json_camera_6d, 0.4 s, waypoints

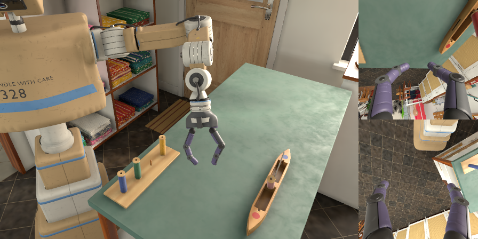R -506 65 604, -1 80 60, 92 -23 32, 126, tips 0 -74 146, 0 74 147. L 74 120 817, 8 99 15, 96 -4 -27, 39, tips 0 29 146, 0 -27 146. Base. Camera 740, 1 -80 -60
{"right": {"position": [-0.506, 0.065, 0.604], "rotation": [-0.390, -0.556, 0.734, 0.921, -0.225, 0.319], "gripper": 0.126, "thumb": [0.000, -0.074, 0.146], "index": [0.000, 0.074, 0.147]}, "left": {"position": [0.074, 0.120, 0.817], "rotation": [0.265, -0.163, 0.950, 0.961, -0.039, -0.274], "gripper": 0.039, "thumb": [0.000, 0.029, 0.146], "index": [0.000, -0.027, 0.146]}, "base": [0.000, 0.000, 0.000]}

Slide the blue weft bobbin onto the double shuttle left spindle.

{"right": {"position": [-0.506, 0.065, 0.604], "rotation": [-0.390, -0.555, 0.735, 0.921, -0.226, 0.318], "gripper": 0.126, "thumb": [0.000, -0.074, 0.146], "index": [0.000, 0.074, 0.147]}, "left": {"position": [-0.050, 0.105, 0.825], "rotation": [0.497, 0.033, 0.867, 0.824, 0.295, -0.484], "gripper": 0.040, "thumb": [0.000, 0.029, 0.146], "index": [0.000, -0.027, 0.146]}, "base": [0.000, 0.000, 0.000]}
